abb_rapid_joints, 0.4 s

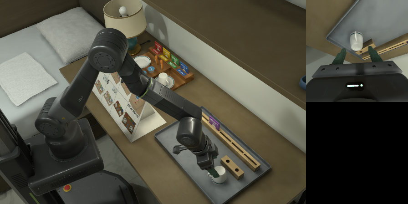R joints 32 47 83 7 26 -14, 550 -368 97, 37 -17 -91, 41 91 0, 70. Torso joints 451. Base. Camera 187 -904 1126, 20 66 -72, 92 -38 -10
MoveAbsJ [32.0,47.4,83.0,7.3,25.8,-13.6], vmax, fine, tool0;
g_MoveTo 70.1;
Set_torso [451.3];
Set_base [0.0,0.0,0.0];

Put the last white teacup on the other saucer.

MoveAbsJ [32.2,48.5,82.6,7.5,25.0,-13.9], vmax, fine, tool0;
Set_base [-0.1,0.1,0.0];
